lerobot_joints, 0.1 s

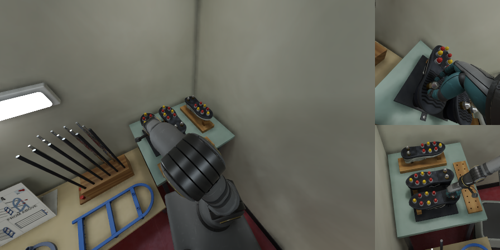R joints -85 19 -62 120 2 18 26, 463 173 935, -1 -1 -100, 100 3 -1, 13, tips 12 21 104, 13 58 105, 5 37 63. Torso joints 521. Base. Camera 14 134 1491, 63 -21 -75, -32 -95 0
{"j1.pos": -84.9, "j2.pos": 18.7, "j3.pos": -62.4, "j4.pos": 119.8, "j5.pos": 1.5, "j6.pos": 18.1, "j7.pos": 25.7, "grip.pos": 16, "thumb_x.pos": 12.5, "thumb_y.pos": 21.5, "thumb_z.pos": 104.2, "index_x.pos": 12.9, "index_y.pos": 57.7, "index_z.pos": 105.1, "middle_x.pos": 5.5, "middle_y.pos": 36.8, "middle_z.pos": 62.5, "t1.pos": 520.9, "forward.pos": 0.0, "left.pos": 0.0, "turn_left.pos": 0.0}

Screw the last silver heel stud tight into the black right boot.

{"j1.pos": -53.4, "j2.pos": 9.7, "j3.pos": -33.3, "j4.pos": 121.0, "j5.pos": 17.4, "j6.pos": 14.7, "j7.pos": -13.8, "grip.pos": 16, "thumb_x.pos": 12.6, "thumb_y.pos": 21.2, "thumb_z.pos": 104.2, "index_x.pos": 12.8, "index_y.pos": 56.8, "index_z.pos": 105.1, "middle_x.pos": 5.5, "middle_y.pos": 37.0, "middle_z.pos": 62.6, "t1.pos": 520.9, "forward.pos": -0.1, "left.pos": 0.1, "turn_left.pos": 0.0}
